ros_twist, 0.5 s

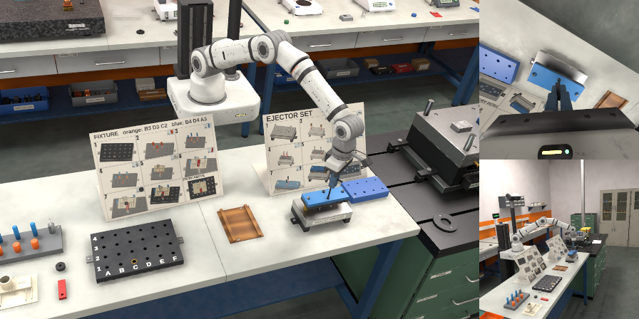R 720 232 176, 0 0 -100, 53 -85 0, 4. Base. Camera 1633 -515 1150, -71 31 -63, 34 94 8

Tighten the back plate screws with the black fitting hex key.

twist: {linear: {x: -0.016, y: 0.045, z: 0.045}, angular: {x: 0.00, y: 0.01, z: 0.59}}
gripper: {position: 0.000}
cmd_vel: {linear: {x: 0.000, y: 0.000}, angular: {z: 0.000}}
